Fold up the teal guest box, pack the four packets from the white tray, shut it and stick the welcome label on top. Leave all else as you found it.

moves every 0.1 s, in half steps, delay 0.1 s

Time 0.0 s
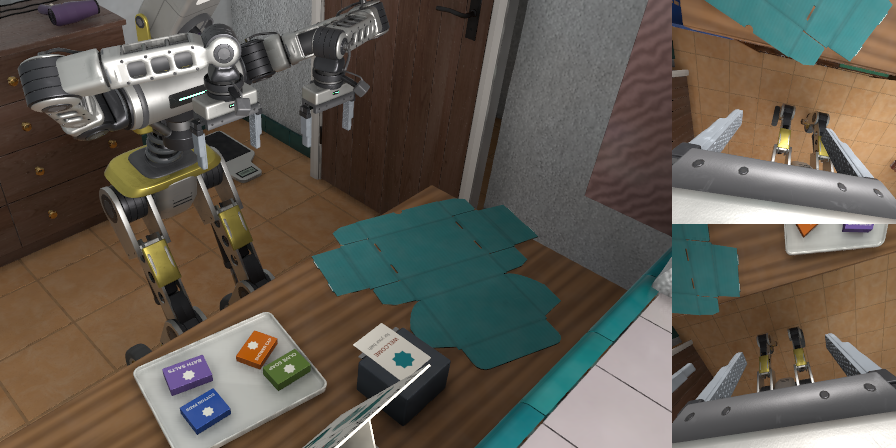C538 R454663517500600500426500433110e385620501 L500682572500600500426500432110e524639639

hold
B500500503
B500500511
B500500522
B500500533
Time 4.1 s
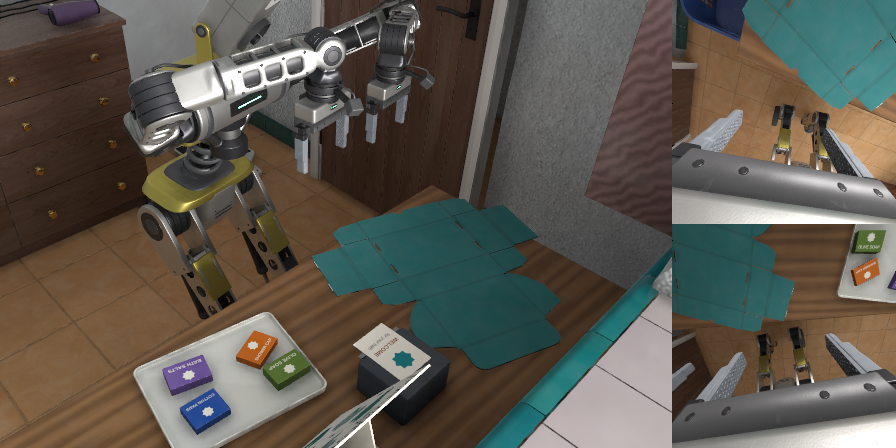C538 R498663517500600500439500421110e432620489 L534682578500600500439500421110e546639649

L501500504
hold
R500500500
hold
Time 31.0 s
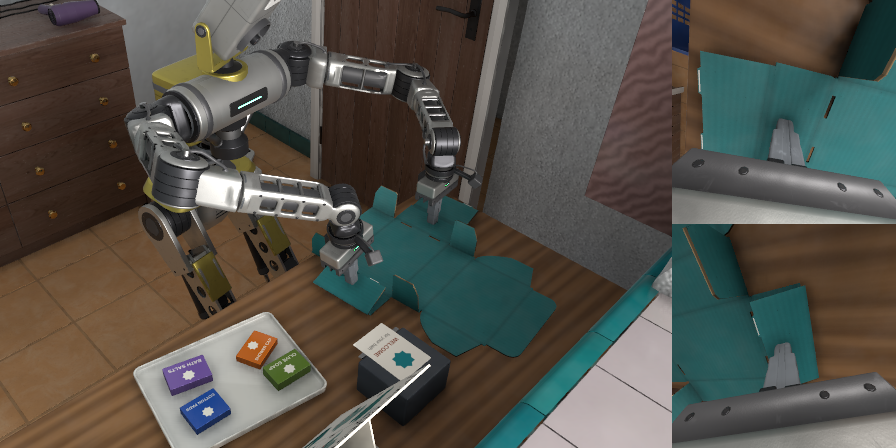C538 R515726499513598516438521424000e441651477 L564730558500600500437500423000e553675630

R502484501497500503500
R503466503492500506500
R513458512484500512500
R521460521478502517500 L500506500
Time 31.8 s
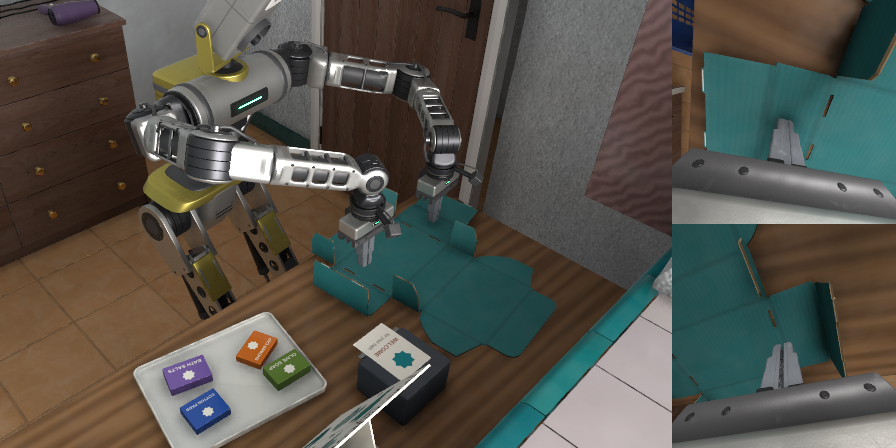C538 R523715504500600500422500437013e456643489 L564726558500600500437500423000e553673630

R569500499500600500500 L533468539
R570502497500604500526 L550472558
R565508500500600500500 L559480576
R558514500499592498524 L563490579
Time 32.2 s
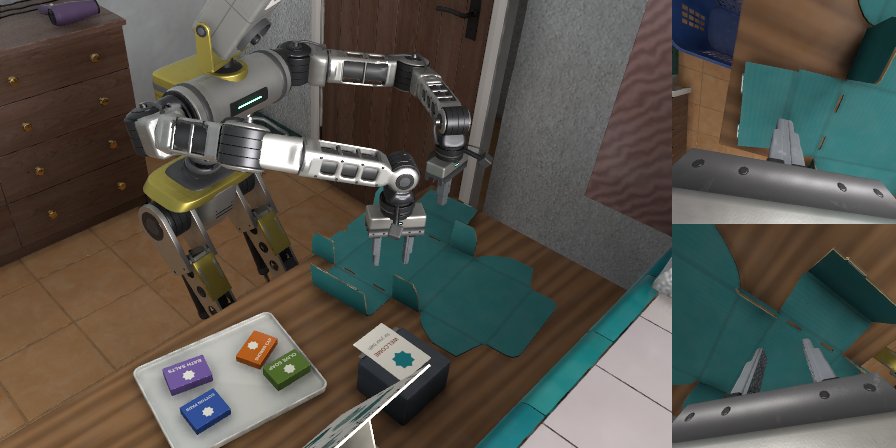C538 R538715503499600500400499507062e469648501 L572720568500600500437500423000e553670639

R548530501499582498500 L556502566
R537546500498570499521 L540512549
R521558500500544500500 L523528529
R510558501501520498500 L511542514
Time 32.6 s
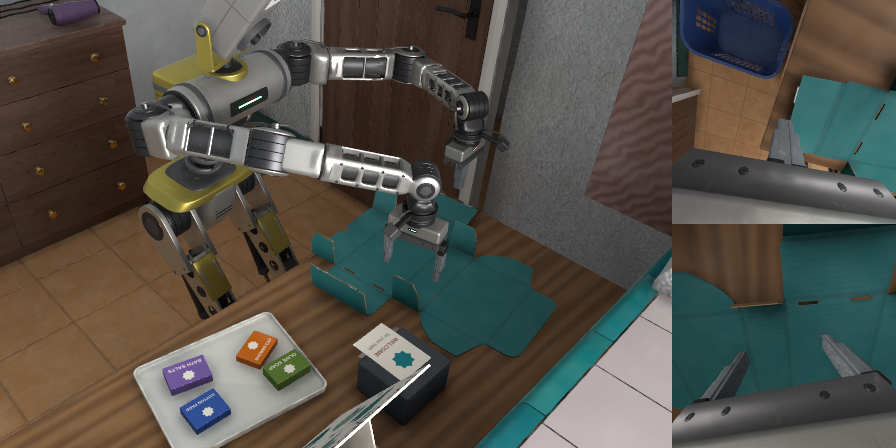C538 R547723504499600500420499560107e477658510 L583720581500600499437499423000e551670647

R503552497 L503546503
R501542498 L500544500
R500528500500498500503 L500528500
hold
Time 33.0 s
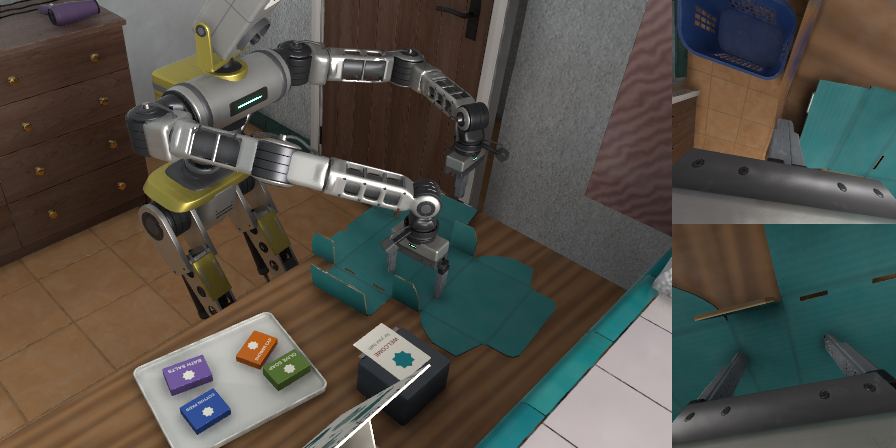C538 R548730504501600500423500564107e478662511 L583730582500600500437500423000e551673647

hold
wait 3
L505502497
hold
L503502497
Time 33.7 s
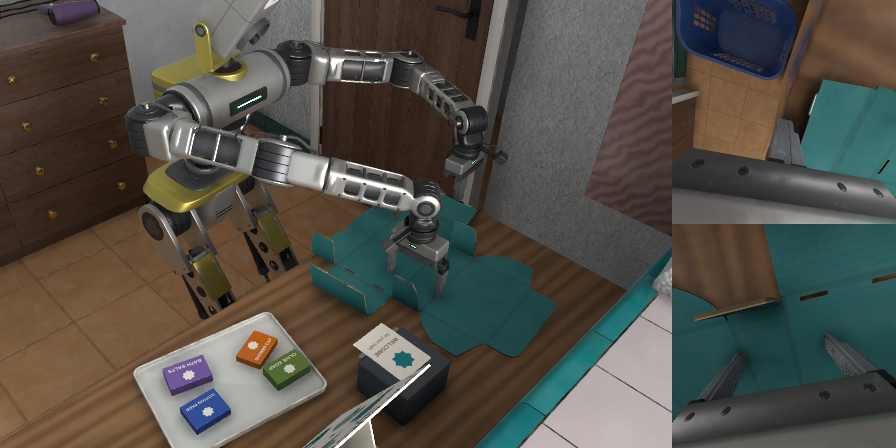C538 R548730504500600500423500564107e478662512 L583730582500600500437500423000e551674647

hold
hold
L494502486
L486502477
L486502477
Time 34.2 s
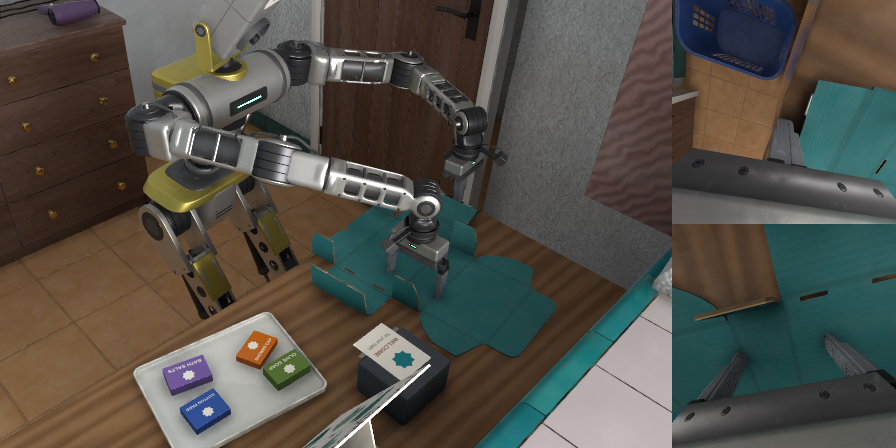C538 R548730504500600500423500564107e478662512 L582730580500600500437500423000e551674645

L492500485
L495488490
R500528500 L492472485
L484458477
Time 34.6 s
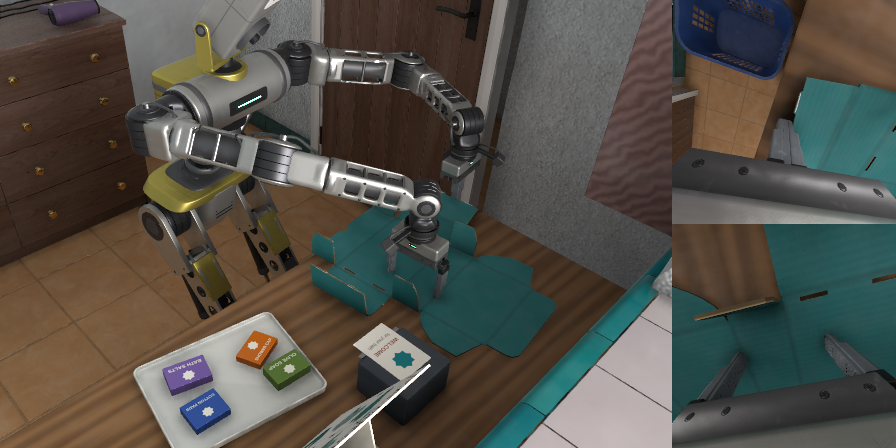C538 R548730504500600500423500564107e478662512 L580727578501600500437500422000e552673644

L477454466
L467460455494500505500
L461472447491500508500
L457490442488500511500e503498474
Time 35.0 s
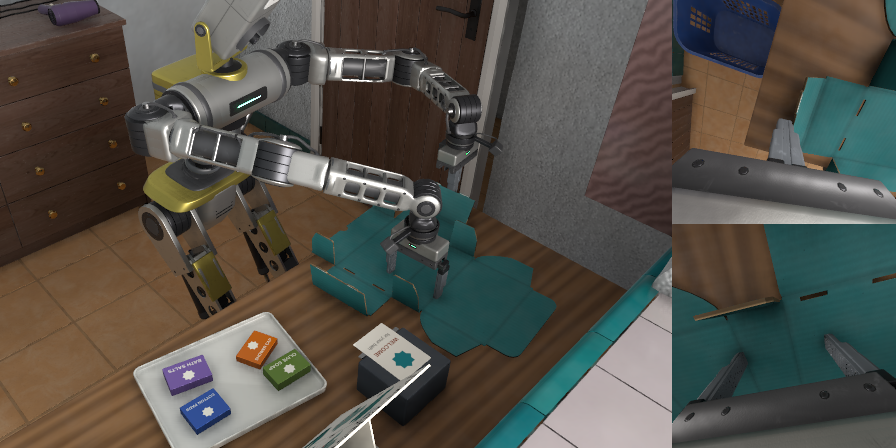C538 R548730504500600500423500564108e478662512 L574717570498600497437497422000e553670640

L455504441486500513500e502504480
L458522444483500514500e500514485
L463536450483500514500
L472544461489500509500
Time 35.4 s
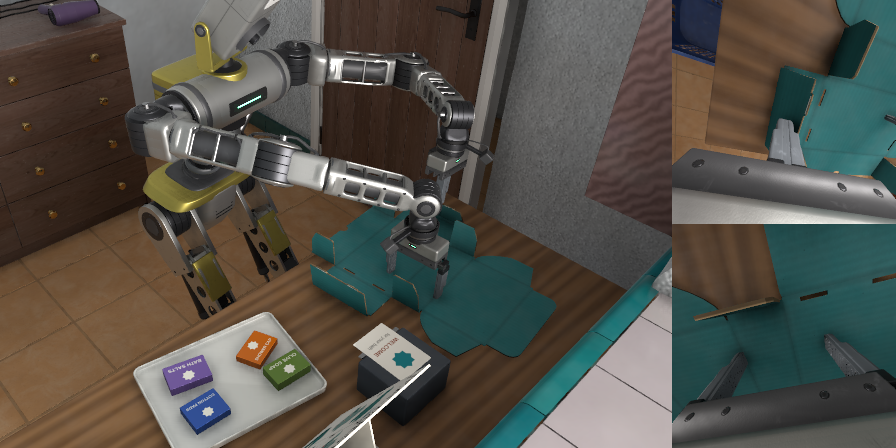C538 R548730504500600500423500564108e478662512 L565720559489598486438482424000e553672636

L481544472494502505500
L492530485
L500510494499500502500
L502486499502500499500
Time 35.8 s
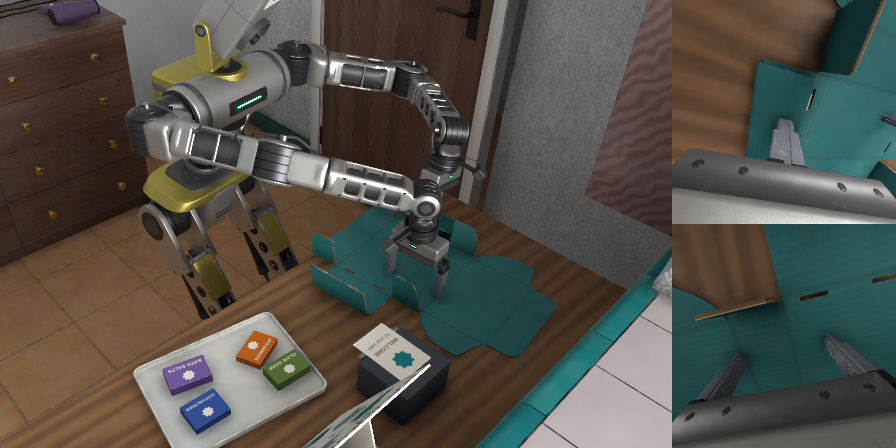C538 R548730504500600500423500564108e478662512 L562726555487598484438479424000e552675634

L501468496507500496500
L494462486514500489500
L486464477519498485500
L476472476517488486500
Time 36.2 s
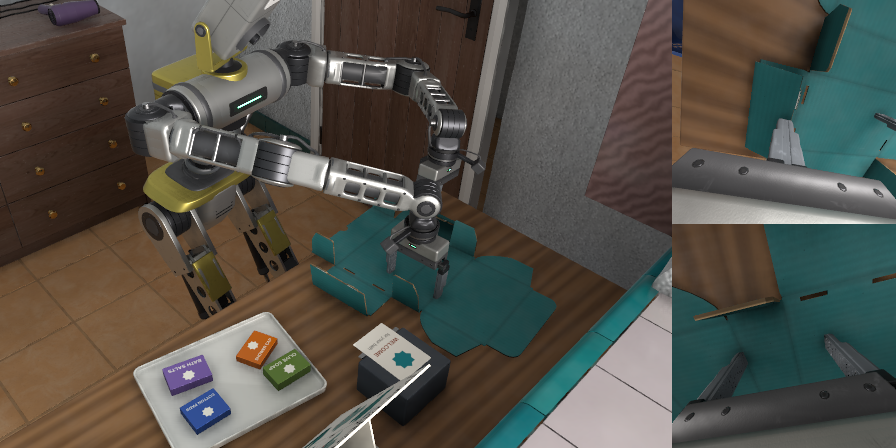C538 R548730504500600500423500564108e478662512 L560718553495600492437491423000e553671628

L468482482511474491500
L454494493500452494500
L440502499490430497513
L430506503484416499500
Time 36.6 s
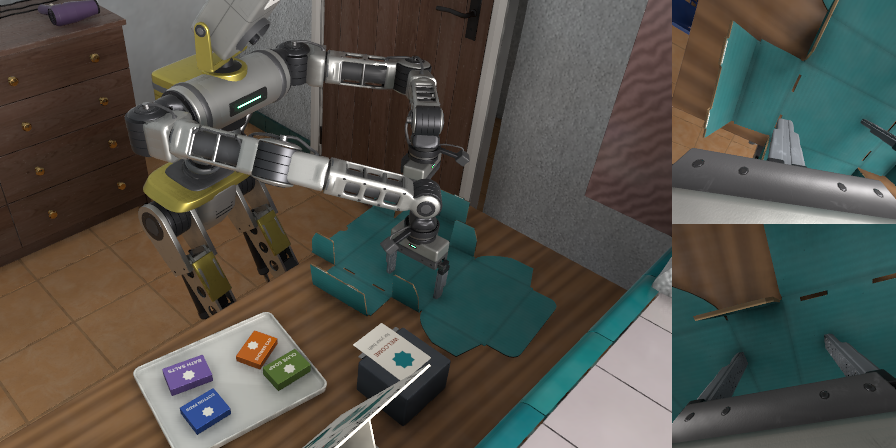C538 R548730504500600500423500564108e478662512 L549715551503600493466495406000e553669626

L426506505481408501521
L425508507479408500500
L426508512476410497511
L427508516473414494500
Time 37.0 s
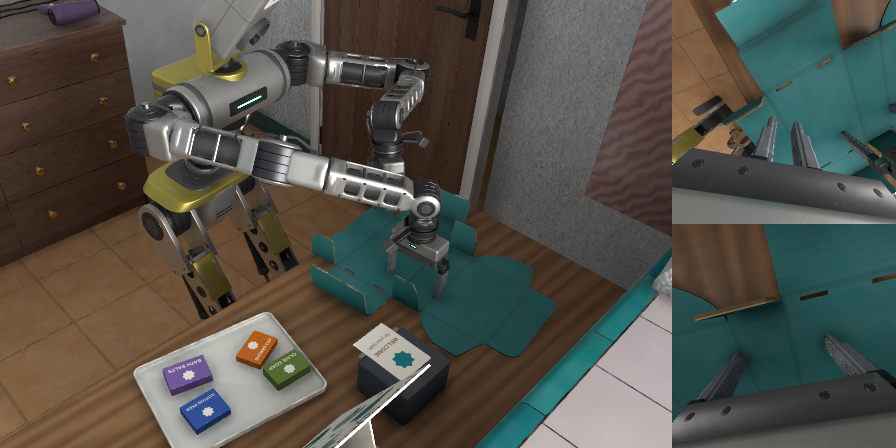C538 R548730504500600500423500564108e478662512 L533716554513597482531479407032e553672630

L429510521471416494512e496528484
L443518517474432495500
L462526510481454494504
L481540501489474495500
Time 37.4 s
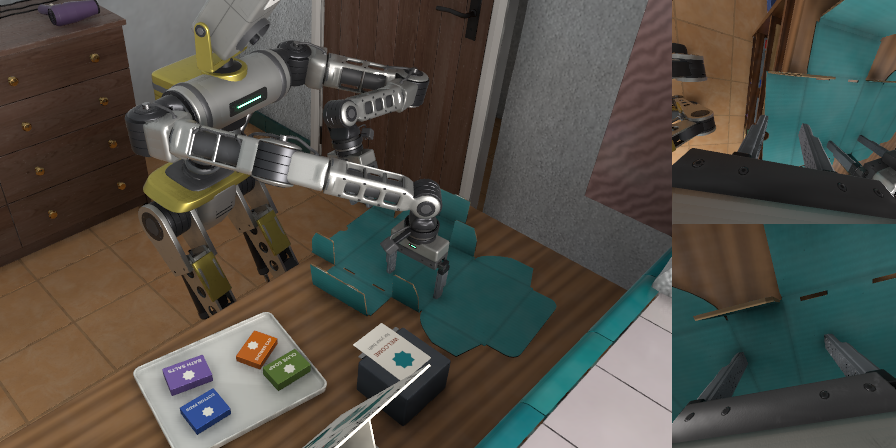C538 R548730504500600500423500564108e478662512 L520720558530592474568461438048e552678625

L496554493495490496500
L510554486
L517544484498500499500
L516526488
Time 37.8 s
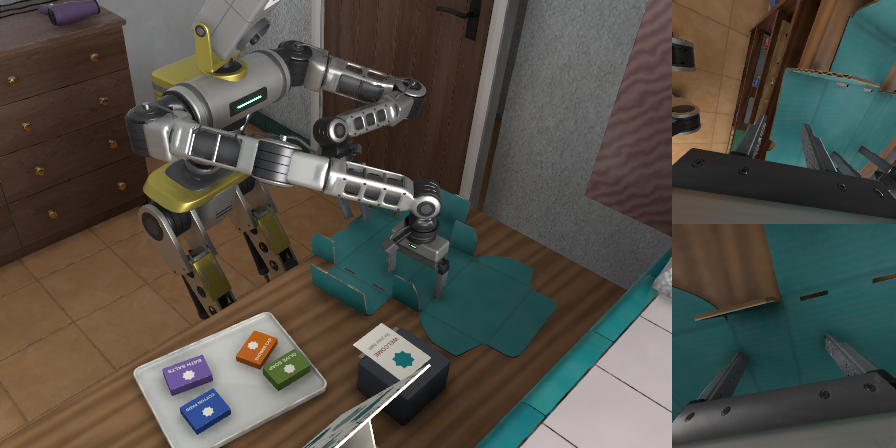C538 R548730504500600500423500564108e478662512 L521730555533590473570457443048e550684625

L508512494
hold
hold
L508496494
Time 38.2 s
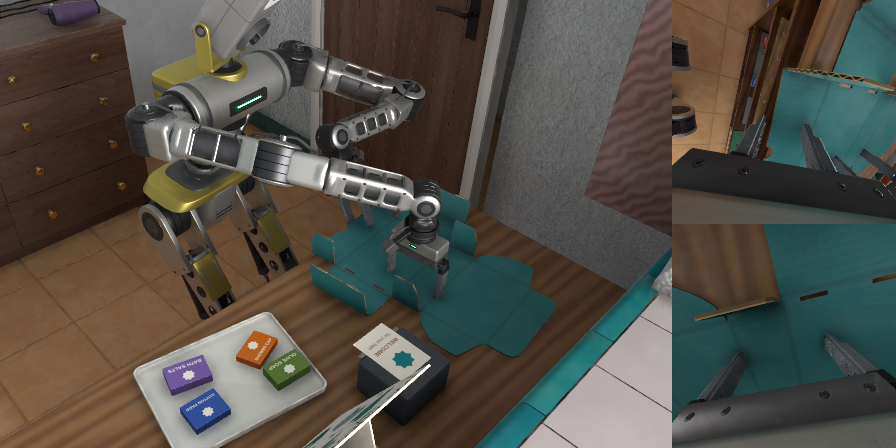C538 R548730504500600500423500564108e478662512 L521731555533590472570457443048e550685625

L514490487
L514472487
L514456487501500502500
L522450483508500509500
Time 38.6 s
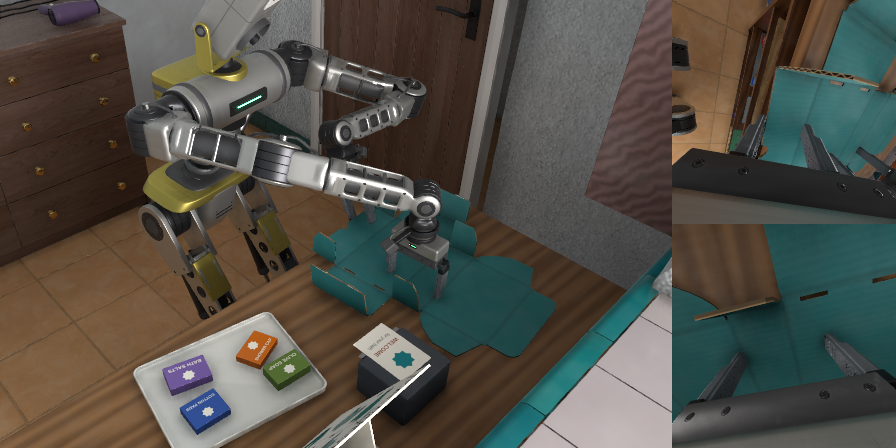C538 R548730504501600500423500564108e478663512 L523726554532591474570459442049e551681624

R500530500499498502500 L528454477514500517492
L534462470518498524500
L536474469521498529483
R498528501 L531494472519500526500
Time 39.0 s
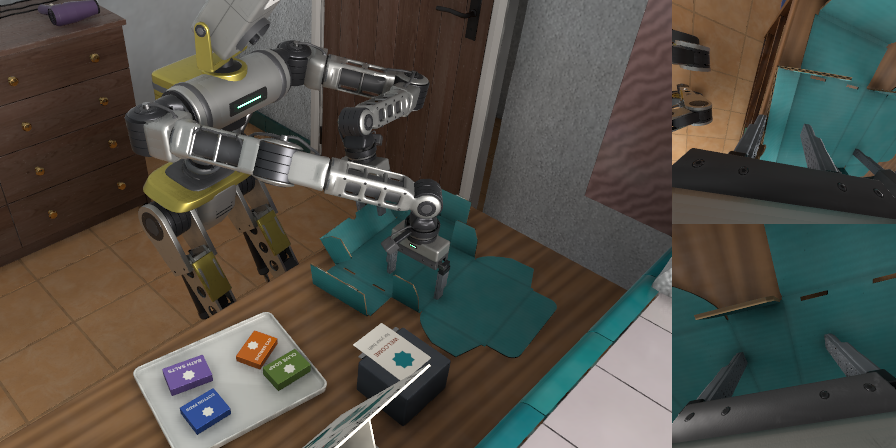C538 R548730504500600500423500564108e478663512 L529717549515598487576480438049e552676620

L525516478517500522474
L516538488512500516500
L508554494509500511492
L506556495506500508500
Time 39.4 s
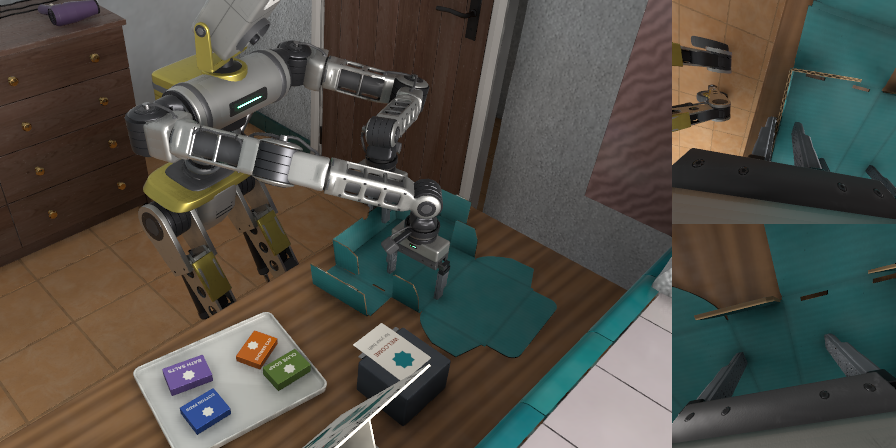C538 R548730504500600500423500564108e478663512 L531723547502600497577497436016e550678617

L503550497505500506496
L502536499
L502528499500498500487
L502522499
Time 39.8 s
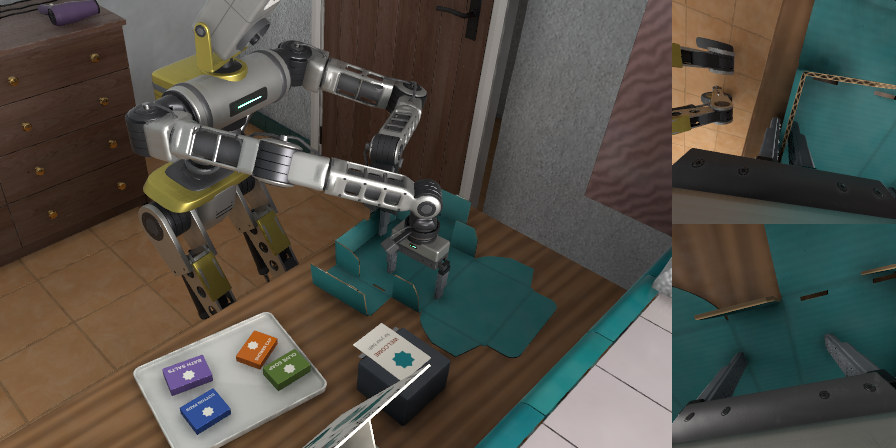C538 R548730504500600500423500564109e478663512 L531730547500600499577499436003e550682617

L502526499
L502528501
hold
hold
